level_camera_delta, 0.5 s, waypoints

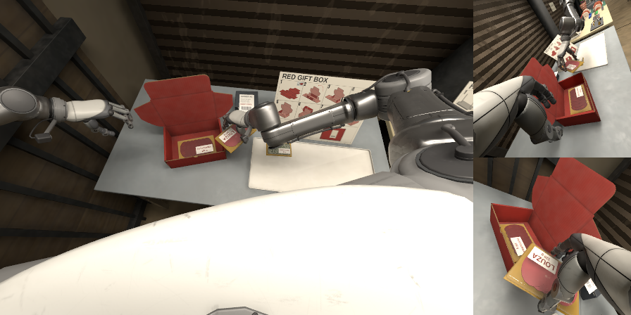R -7 656 413, -4 100 -1, -71 -2 70, 96, tips 9 -5 134, 25 107 136, 7 106 135, -11 106 131. L -403 527 352, 12 99 7, -84 14 -52, 49, tips 13 -18 134, 25 -84 135, 6 -84 135, -12 -84 131. Base. Head -14 65. Camera 807, 0 91 42, 100 0 0

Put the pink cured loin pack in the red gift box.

R388511508501531500485t497521502i499491502m500493500r501496501 L500500500500500500501t500500500i500500500m500500500 B500500500
